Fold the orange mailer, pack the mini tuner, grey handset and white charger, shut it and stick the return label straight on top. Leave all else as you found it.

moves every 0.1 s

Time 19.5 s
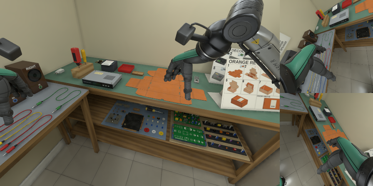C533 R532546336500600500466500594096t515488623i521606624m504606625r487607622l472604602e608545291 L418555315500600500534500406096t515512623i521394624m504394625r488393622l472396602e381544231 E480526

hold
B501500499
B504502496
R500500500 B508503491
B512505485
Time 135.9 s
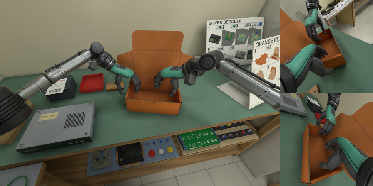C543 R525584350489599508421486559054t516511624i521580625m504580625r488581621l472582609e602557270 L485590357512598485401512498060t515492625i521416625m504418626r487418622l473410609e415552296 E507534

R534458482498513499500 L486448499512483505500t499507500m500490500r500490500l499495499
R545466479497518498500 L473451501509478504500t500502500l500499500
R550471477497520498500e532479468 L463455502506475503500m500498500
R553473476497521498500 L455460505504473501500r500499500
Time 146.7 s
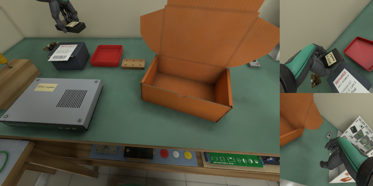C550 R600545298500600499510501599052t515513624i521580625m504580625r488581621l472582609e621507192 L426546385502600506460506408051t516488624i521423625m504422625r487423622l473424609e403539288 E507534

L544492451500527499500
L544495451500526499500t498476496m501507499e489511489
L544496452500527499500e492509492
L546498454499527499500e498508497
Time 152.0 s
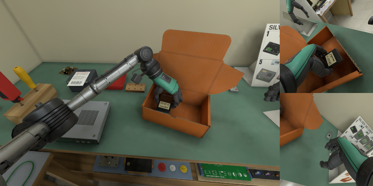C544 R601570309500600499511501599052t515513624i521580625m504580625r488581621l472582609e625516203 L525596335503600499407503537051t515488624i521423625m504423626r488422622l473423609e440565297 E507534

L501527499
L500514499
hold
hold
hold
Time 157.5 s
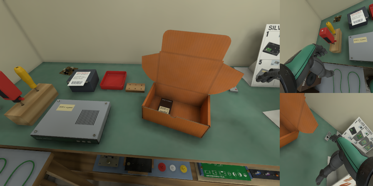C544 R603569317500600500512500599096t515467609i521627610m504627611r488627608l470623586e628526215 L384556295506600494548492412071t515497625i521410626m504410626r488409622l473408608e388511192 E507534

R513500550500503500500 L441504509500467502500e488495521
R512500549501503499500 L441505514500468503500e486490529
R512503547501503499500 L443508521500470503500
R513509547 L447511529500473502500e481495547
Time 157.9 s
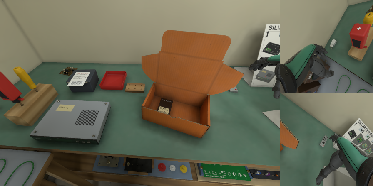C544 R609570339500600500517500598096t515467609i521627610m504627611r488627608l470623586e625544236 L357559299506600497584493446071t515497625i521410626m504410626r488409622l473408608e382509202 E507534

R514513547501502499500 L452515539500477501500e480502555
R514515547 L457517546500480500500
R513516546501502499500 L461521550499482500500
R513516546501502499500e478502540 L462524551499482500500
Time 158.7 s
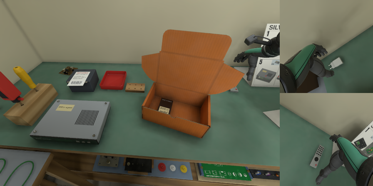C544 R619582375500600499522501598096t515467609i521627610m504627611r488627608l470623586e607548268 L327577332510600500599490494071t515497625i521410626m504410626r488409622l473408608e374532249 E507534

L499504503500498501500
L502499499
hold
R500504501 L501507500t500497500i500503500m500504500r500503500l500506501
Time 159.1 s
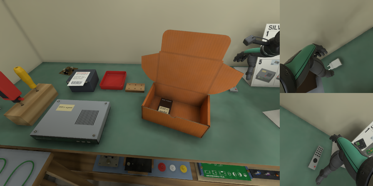C544 R620582376500600500522500598096t515467609i521627610m504627611r488627608l470623586e606548270 L326578334509600500599491496071t515497625i521410626m504410626r488409622l473408608e374534252 E507534

R500517503 L501526498500500501500t500496500i500504500m500505500r500504500l500508501
R501529503 L501542495t500496500i500504500m500505500
R502535503 L501545495500501501500t500496500i500504500m500505500r500504500
R502534503 L500539497t500496500i500504500r500504500
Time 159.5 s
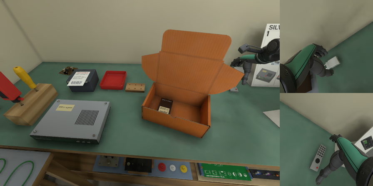C544 R620592377500600500522500598096t515467609i521627610m504627611r488627608l470623586e604551270 L326591332508600500600492495062t516492625i521415626m504416626r488413622l473416609e374534250 E507534

R502530502 L500533498500500501500t499496500r500504500
R501525501 L501527499t500496500i500502500m500502500
R501519501 L500515500t500501500m500500499r500500499
R501515500 Lt500499500r500501500
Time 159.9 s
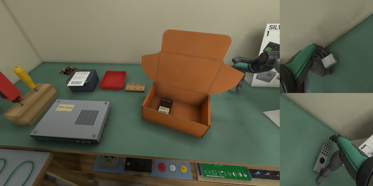C544 R621602378500600500522500598096t515467609i521627610m504627611r488627608l470623586e602555271 L326601332507600500600493495054t515488625i521419625m504419625r488417622l473416609e374536250 E507534

R500514500 Lm500499500
R499512500 Lt500499500
R499507501 Li500499500
hold
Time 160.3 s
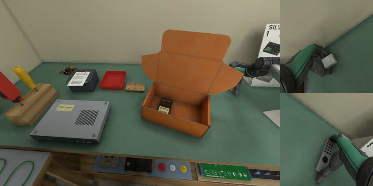C544 R621607378500600500522500598096t515467609i521627610m504627611r488627608l470623586e601556271 L326601332506600500600494495055t515488625i521419625m504418625r488418622l473416609e374536251 E507534

hold
R499498500t500501501i500498502m500499501r500498501l500499502 L501503500t500499500i500501500m500501500r500501500l500501500
R499496500t500506505i500492506m500494505r500493506l502494506 Lt500495500i500505500m500505500r500505500l500505500
R499495500t500511508i500487509m500488509r500488509l502490510
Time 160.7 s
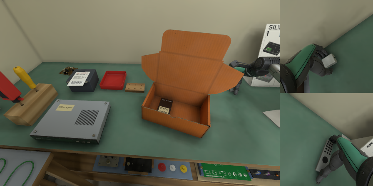C544 R620607378500600500522500598096t515468611i521624612m504625612r488625609l471621588e601556271 L326602332506600500600494495053t515487625i521419625m504419625r488419622l473418609e374536250 E507534

R499495501t500511508i500487509m500488509r500488509l501491509 Lt500495500m500505500r500505500l500505500
R499496500t501502503i500495503m500492505r500494504l500496504 Lt500496500i500505500m500505500r500505500l500505500
R499498500t501493495i500501499m500494504r500496502l500496503 L502503500t500496500m500505500r500505500l500505500
Rt500498497i500495502m500499500r500495503l500495504 Lt500496500i499500500m500505500r500506500l500505500
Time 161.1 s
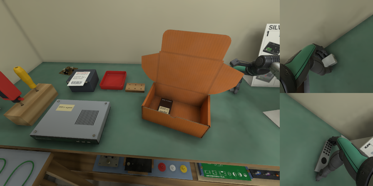C544 R620605378500600501522499598096t516471614i521616618m504616621r488614618l472611597e601556271 L326602332506600500600494495042t515481625i522421625m504427625r488427622l473425609e374536251 E507534

R500499500t500502500i500493503m500497500r500498501l500497502 Lt500496500m500505500r500506500l500505500
Rt500506503 Lt500496500m500505500r500506500l500505500
Rt500505503i500495503r500498501l500498501 Lt500495500m500502500r500506500l500505500
Rt500506503i500493504m500497502r500496502l500498501 Lt500495499i500503500r500499500l500499500
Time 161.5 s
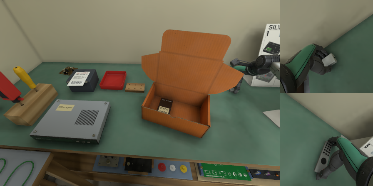C544 R620605378500600501522499598096t515476616i521613620m504614620r488611620l472605602e601556271 L326602332506600500600494495038t516478625i521420625m504430625r488433622l473431609e374536250 E507534

Rt500507503i499490504m500496502r500495503l500498501 Lt500485496i500509499m500503499r500497499
Rt499508503i499486505m500494503r500495502l499499501 Lt501476493i500514498m500506498
Rt498508503m500493503 Lt501477493i500513498m500508497r500500499
Rt498509503i500484506 Lt500478494i500509499m501512497r500503499l500501500
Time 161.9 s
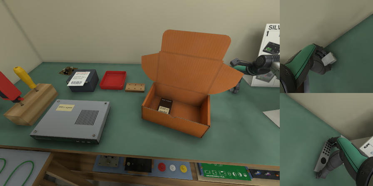C544 R620605378500600501522499598096t516477617i521613621m504613622r488605622l472602603e602556271 L326602332506600500600494495031t517473624i521427624m504429625r488430621l473428609e374536251 E507534

Rt498510503 L501496500l500502500
R499500500t499511503i499484505m500493501 L501484500
R499497500t499512503i499483505 L500470501t500478493i499509498m500513496r500502500
R500493500t499513504i499482505m501492501 L500460500
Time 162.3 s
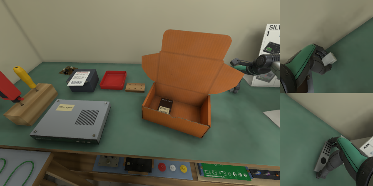C544 R620604378500600500522499598096t516478618i521613621m504613622r488605622l472603603e602555270 L327594332507600500600493495030t517473624i521427625m504429626r488431621l473430609e374534249 E507534

R500486500t498514504i500481506 L500456500
R500480500 L500456499
R499473499t498515504i499479506m500490502 L499465499
R500466499 L499482499
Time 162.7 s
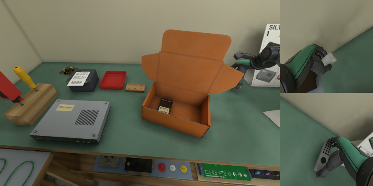C544 R620595378500600500522499598096t516479619i522614620m504614622r488605622l472603603e603553270 L326579332507600500600493495030t517474624i520427625m503429626r488431621l473430609e374531249 E507534

R500461500t497513503i499479506e506483501 L500495500t498478493r500503500
R500460500t497511503i499481506
R499468499t497510502i499482506
R500483499t497509502m501490502
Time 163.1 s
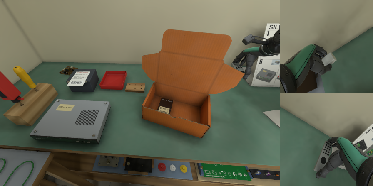C544 R620581378501600501522499598096t515479618i521614621m504614622r488605622l472603603e605547271 L327578332507600500600493495030t516474624i520427625m503429626r487431622l473430609e374531249 E507534

Rt498508502m501491502 Lr501504499
Ri499480506
R500500500t498510503i499480506
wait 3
L499500500
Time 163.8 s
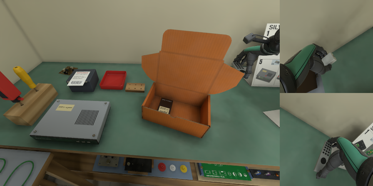C544 R620581378501600500522500598096t515477618i522613621m504613622r488605622l472603603e605547271 L327578332507600500600493495030t516474624i520427625m503429626r488431622l473430609e374531249 E507534

Rt499509503m500492502
Lt497478493
hold
Rt499508502i499483505m500493501
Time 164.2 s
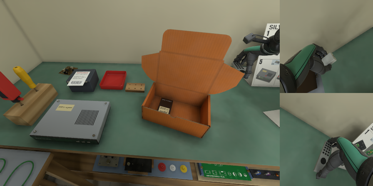C544 R620581378501600500522500598096t515477618i522612621m504612622r488605622l472603603e605547271 L326579332507600500600493495030t516474624i520427625m503429626r488431622l473430609e374532249 E507534

R499498497t499507502i499484505m500494501 L502497497500501500500
R495491484500499500500 L511482484500506500500
R491482468t499510503i499482505m500494501 L521466470500511500500e496460456
R490477458500498500500t499511503i499481505m500493501 L530459458501515501500
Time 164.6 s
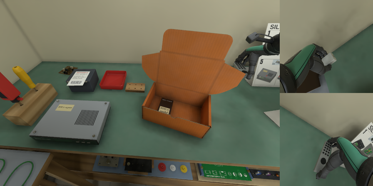C544 R618578371501600500521500598096t515476617i521612621m504612622r488605622l472603603e610548264 L330573326506600499599493488030t516474624i520427625m503429626r488431622l473430609e373523239 E507534

R489477455500498501500t499512504 L535464453501516500500
R487483456500498501500t499512504i499480506 L538473452500517500500
R486487456499498501500t499514504i499479506m500492502 L541479454499518500500
R486492455499498500500t499513504 L545483457499520500500
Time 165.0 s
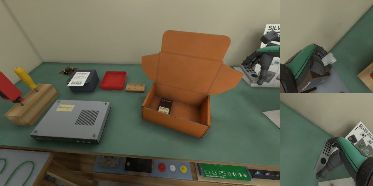C544 R613571354501600501519499598096t516477618i521612621m504612622r488605622l472603603e620548250 L345561308505600499594495465030t516474624i520427625m503429626r488431622l473430609e378508216 E507534

R487493454499498500500t498511503i499480506 L550486462499523499500
R487495453499497501500t498510503 L556489471499526498500e520501455
R487495453499496501500t498509502i499481505m501492501 L561493479498528498500e515511464
R487496453500494501500t498508502m501493501 L563495488498528498500e505523476
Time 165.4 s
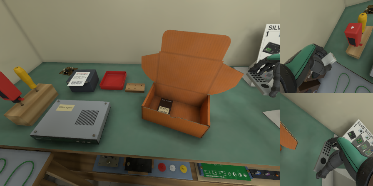C544 R608569336501600501515499599096t516477618i521612621m504612622r488605622l472603603e626542232 L367557296505600496577494436030t516474624i520427625m503429626r488431622l473430609e386506197 E507534

R487496453500493500500i499482505 L562496495498528498500e499523487
R487496453500492500500t498510503i499480506 L560497508499527498500e491515505
R487497453499491501500t498513504i499478506m500492502e492446449 L559498520499526498500t497479493i501509498m501513495r500504499e484508523
R489498456499490501500e486454453 L558499530499524499500e478506540
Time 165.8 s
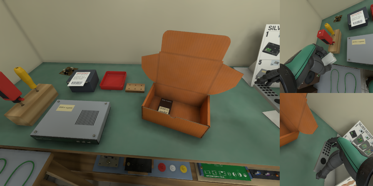C544 R603568317501600501504499600096t515477617i522612622m504612622r488605622l472603603e627521211 L391556299504600493548492413030t515474624i521428625m503429626r488431622l473430609e383513198 E507534

R490498461500488501500 L557500534499523499500
R490498470500484501500t498511503i499479505 L557500535499523499500
R491497479500481500500 L557499534500523499500i500507499
R492498486500479500500t499510502i499481505m500493501 L558500531500522499500
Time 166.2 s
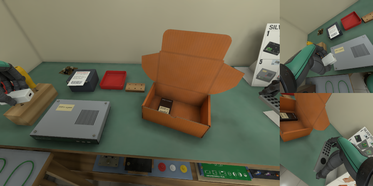C544 R599567303501600501483499599096t515477617i522611621m504612623r488605622l472603603e622511197 L414555312501599490518490402031t515475624i521428625m504430625r488431622l473430609e374516221 E507534

R493499488499478500500t499510503 L559501528501519499500
R493498489499478500500t499511503i499479506 L560504522501516499500
R492498489500478500500t498513504i499476506m500491501 L562505516501512499500
R492498489500478501500 L564506511501510499500e519536571
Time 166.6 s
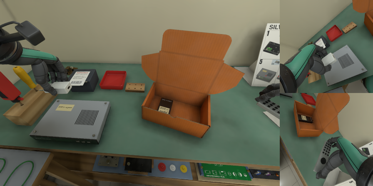C544 R596567299501600501454500589096t516477617i522612621m504612622r488605622l472603603e622513195 L438557321499599490494490401031t515475624i521428625m504430625r488431622l473430609e374530250 E507534

R492499489500477500500 L565506510502509499500
R493499489500477500500t498513504 L565507510502510500500
R493500489499479500500t498512504i499478506m501492502 L565508509501510500500
R495499494499487500500 L565507509501510499500
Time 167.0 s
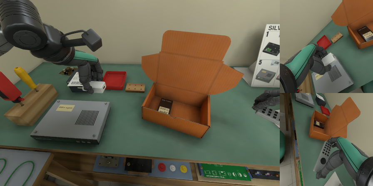C544 R593567294500600501429500570096t516477618i522612621m504612622r488605622l472603603e623516196 L465561326498600491481491402031t515475624i521428625m504430625r488431622l473430609e387542276 E507534

R498499498500495500500t498511503i499479506 L565507509502509499500
R500499499500499500500t498510503i498480506m500493502 L565507506502508499500
Rt498508502i498481505m500494501 L565507502501507499500e550505535
Ri499482505 L565507498501505499500
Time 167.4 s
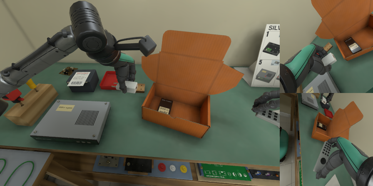C544 R592566294500600500425500567096t516477618i521612622m504612623r488605622l472603603e623517197 L488563329498600493471493405031t515475624i521428625m504430625r488431622l473430609e408547293 E507534

Rt498507502i499483505 L565508495501504499500t499478494
Rt498509503i499483505 L565508492501503499500
Rt498510503i499481505 L565508492501503499500
L564509492501502499500
